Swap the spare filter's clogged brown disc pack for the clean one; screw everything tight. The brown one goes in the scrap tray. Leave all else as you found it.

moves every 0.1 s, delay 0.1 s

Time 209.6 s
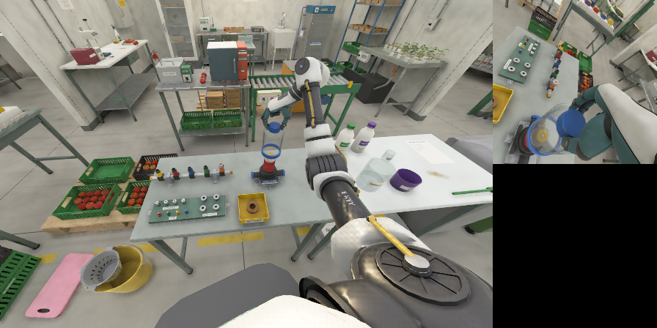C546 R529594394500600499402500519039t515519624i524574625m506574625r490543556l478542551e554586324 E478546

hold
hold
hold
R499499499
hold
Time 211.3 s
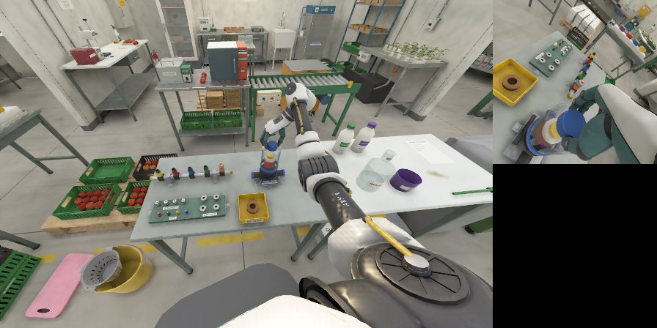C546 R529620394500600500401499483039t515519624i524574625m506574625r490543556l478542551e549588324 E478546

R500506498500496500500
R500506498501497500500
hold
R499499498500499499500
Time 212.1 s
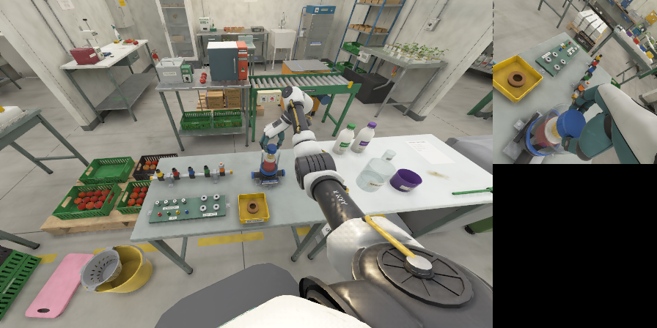C546 R529623394500600499403500478039t514520624i524574625m506574625r490543556l478542551e547586325 E478546

R501499497500531500500
R501499497501540500500
R501499497500546500500t507539486
R500499497500552500500
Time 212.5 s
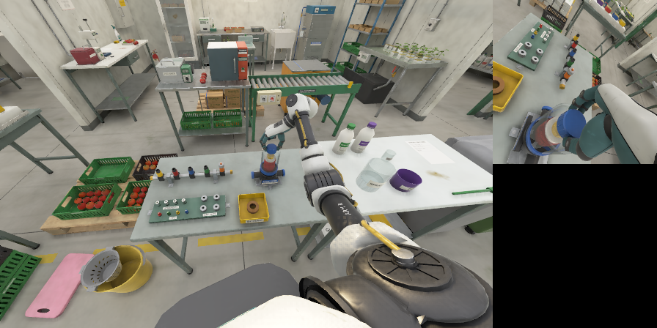C546 R529623394500600500402500519039t513520624i524574625m506575625r490543556l478542551e555597319 E478546

R500499497500555500500
R500499497500555500500
R500499497500555500500
R500499497500556500500
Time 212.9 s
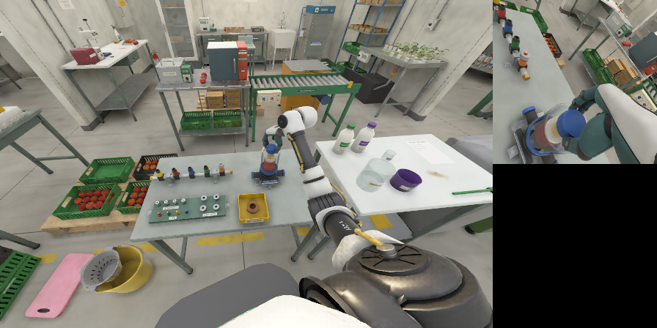C546 R529623394499600499442500581039t514520624i524574625m506575625r490543556l478542551e558610307 E478546

R500499497500556499500
R499499497500556499500
R499499497500555499500
R499499497500555499500
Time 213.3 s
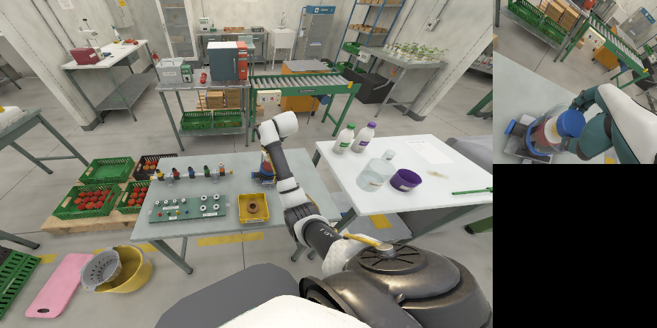C546 R529623394499600500515500599039t515520624i524574625m506574625r490543556l478542551e541617303 E478546

R499499498500556499500
R499499498499555499500
R499499498499555499500
R499499498500554499500
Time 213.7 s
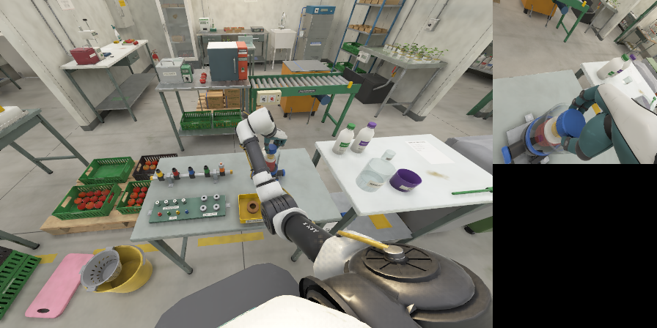C546 R529624394499600500580501560039t515520624i524574625m506574625r490543556l478542551e524611306 E478546

R499499498500552499500
R500499498500547500500
R500499498500530500500
hold
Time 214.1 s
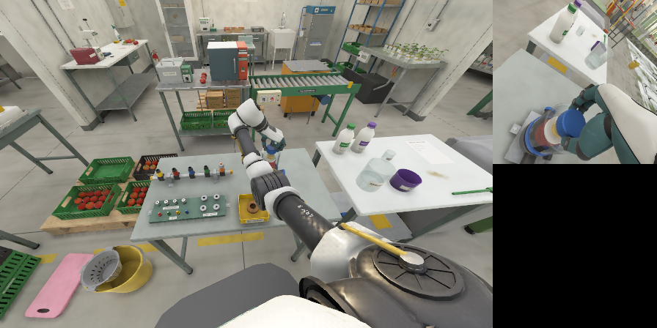C546 R529624394500600500600500496039t515520624i524574625m506574625r490543556l478542551e516596317 E478546

hold
hold
Rt503521495i498488497m500490497
R501498498500497500500t499500500i500499500m500500501
R501498498500490500500t500498500i500502500m500502500
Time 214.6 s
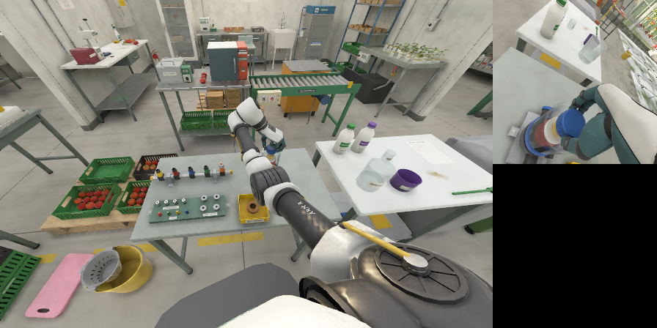C546 R529624394500600500600500491040t516519624i524574625m506574625r490543556l478542551e516593318 E478546

R500498499500480500500t499497500i500505500m500504500
R499498499500465500500t499494500i500508500m500508500r500499502l500499501
R499498499501452500500i500506500m500506500r500497503l500500503
R500498498501445500500t499497500i499502500m500502500r500499505l500499503
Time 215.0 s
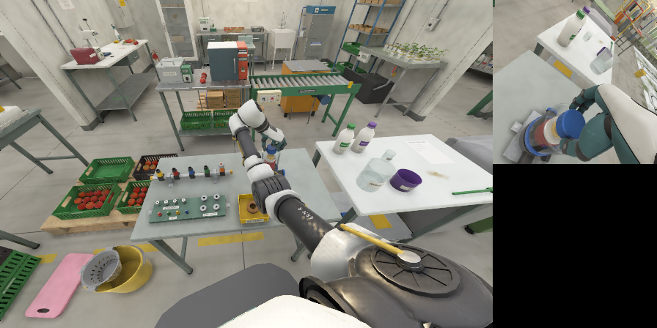C546 R529624394499600500598501519049t515514624i524579626m506578625r490543556l478542551e518601314 E478546

R500498498501442500500t500501500i499499500r500499503l501498506
R500498498500441500500r500501505
R500498499500441499500r500499505l500500503
R499498499501442500500r500499505l500500502
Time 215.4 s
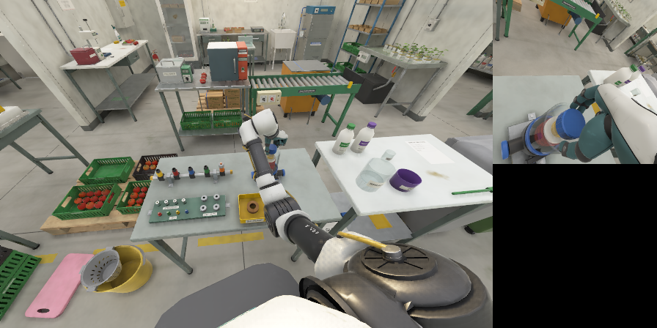C546 R529624394499600500555501584053t515512625i524581626m506581625r490541561l479540557e528614305 E478546

R499498499500442500500
R499498499500443500500
R499498499500443501500
R499498498499443501500l500499501
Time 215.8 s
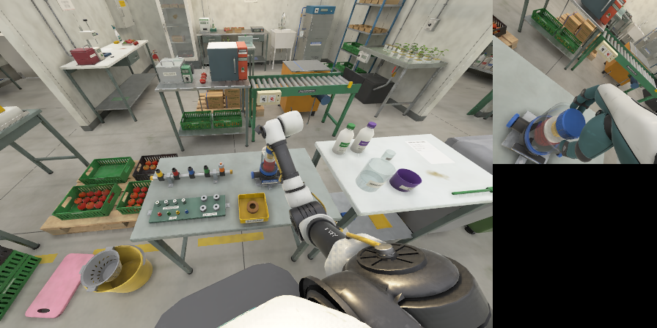C546 R529624394501600500477500597053t515513625i524581626m506580625r490540566l478540559e548615304 E478546

R500498498499442501500
R500498499499443501500
R500497500500444501500
R499497500500449501500
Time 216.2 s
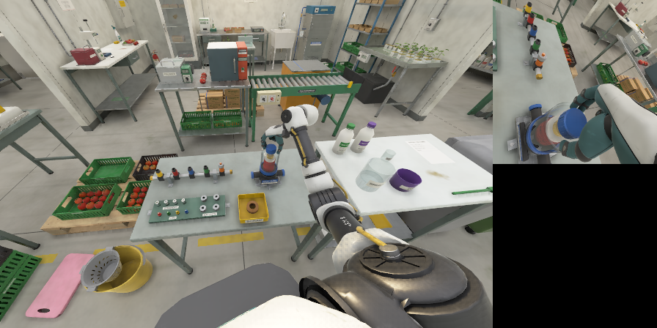C546 R529624394501600499414501551052t515513625i524581626m506580625r490540566l478539560e558605311 E478546

R499497499500457501500
R499497498500462500500
R499497497500468500500
R499497497500480500500
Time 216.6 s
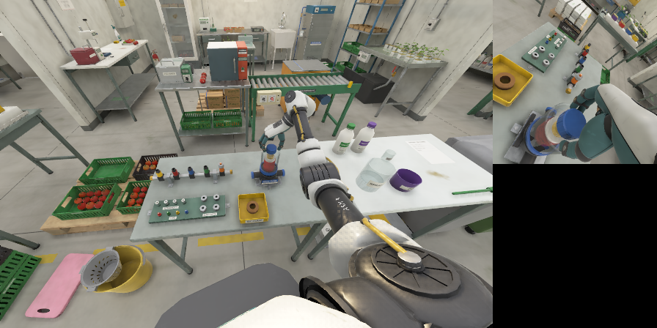C546 R529624394500600500401500489052t515513625i524581626m506580625r490540566l478539560e550591323 E478546

hold
hold
hold
hold
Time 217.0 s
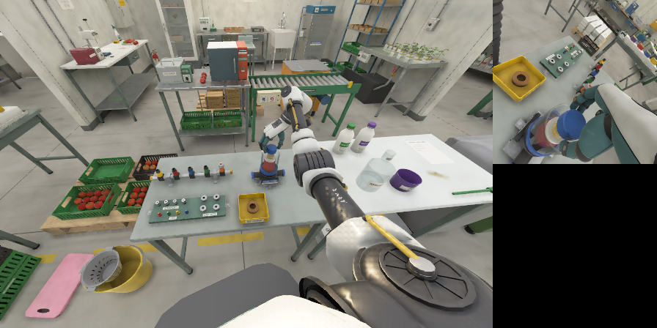C546 R529623394500600499404500472052t515513625i524581626m506580625r490540566l478539560e546584326 E478546

R499499498500501500500t500505500i500495500m500495500
R499498498500502500500
R499498498500502500500t500505500i500495500m500495500
R499498498500502500500t500504500i500495500m500499500
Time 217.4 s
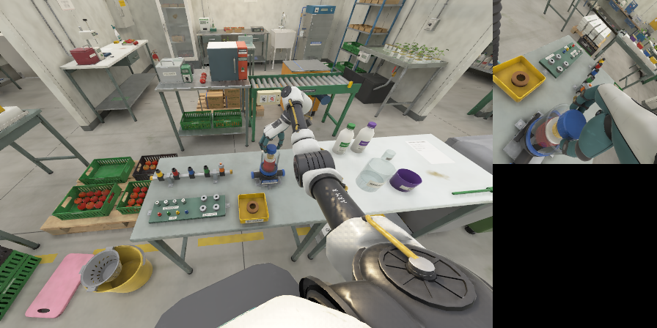C546 R529624394500600499404500473046t515516625i524577626m506577626r490540566l478539560e546585326 E478546

R500498498500502500500t499500500i500499500
R500498498500504500500t500510498i500495499m500494498r500500499l501501499
R500498498500511500500t502521496i499490498m500489497r500500497l501500497
R500499498501520500500t503528492i498485496m499485495
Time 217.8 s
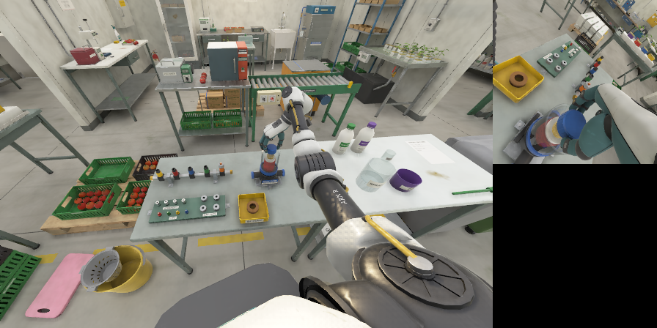C546 R529624394500600499403500477043t515518625i524575626m506577626r490540566l478539560e547586326 E478546

R500498498501533499500i498486497r500500497l501500497
R500498498500542500500t504528493i498484497m499484496r500500497l501501497
R500498499500548500500r500500497
R500498499500552500500r500500497l500500498
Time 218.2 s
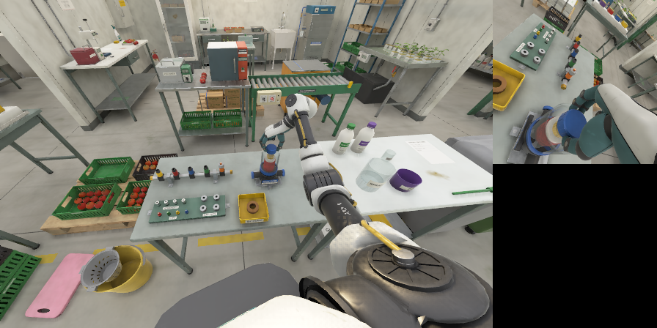C546 R529624394500600499402500518040t514520624i524574625m506575625r490540562l479539556e555598317 E478546

R500499499500555500500t503528492r500500497l500500498
R499499498501557500500
R500499498500558500500
R500498499500557500500r499501498l500501498
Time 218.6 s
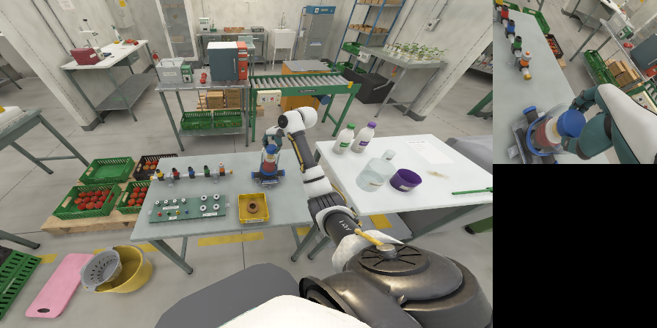C546 R529624394499600500441500581039t515520624i524574626m506575626r491540559l479540553e557611306 E478546

R500498499500557499500
R500499499500557499500
R501499498499558499500
R501498498499559499500t503528492m500485495r500502499l500501499
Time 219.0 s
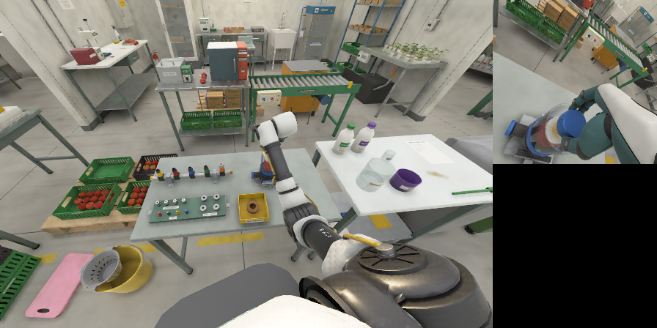C546 R529624394498600500517500599039t515520624i524574626m506575626r490541557l479541551e538617303 E478546

R501499498499559499500
R501498498500559499500
R501498498500557499500
R500498498500555499500
